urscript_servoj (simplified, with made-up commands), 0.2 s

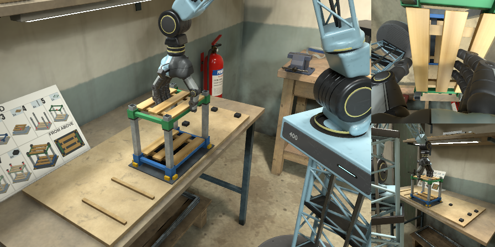R joints 15 16 -32 120 11 46 4, 443 -359 259, 0 -1 -100, 53 -85 1, 103, tips 0 -65 176, 30 62 178, 0 62 178, -30 61 178. Torso joints 564. Base. Camera 831 584 718, -36 -81 -47, -91 41 -2
servoj([0.2532, 0.2869, -0.5653, 2.0970, 0.1962, 0.8055, 0.0715])
rq_move(83)
set_thumb([0.000, -0.065, 0.176])
set_index([0.030, 0.062, 0.178])
set_middle([0.000, 0.062, 0.178])
set_ring([-0.030, 0.061, 0.178])
set_torso([0.564])
set_base([0.000, 0.000, 0.0000])

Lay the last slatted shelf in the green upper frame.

servoj([0.2503, 0.2816, -0.5668, 2.0984, 0.1925, 0.8095, 0.0754])
rq_move(78)
set_index([0.030, 0.064, 0.178])
set_middle([0.000, 0.063, 0.178])
set_ring([-0.030, 0.063, 0.178])
set_base([0.000, 0.000, -0.0002])
